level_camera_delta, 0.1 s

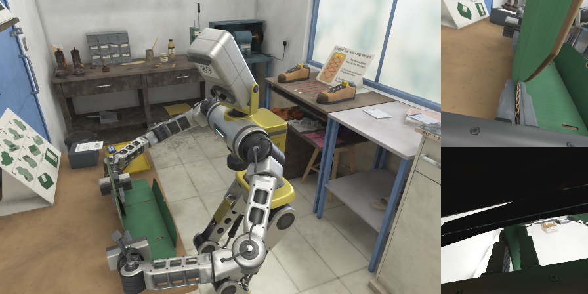R -368 688 865, 38 21 -90, 92 0 39, 13. L -302 683 698, -38 21 90, 92 -1 39, 3. Base. Camera 1563, -1 48 88, 100 1 0

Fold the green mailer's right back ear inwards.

R499500500500500500499 L500500500500500501497
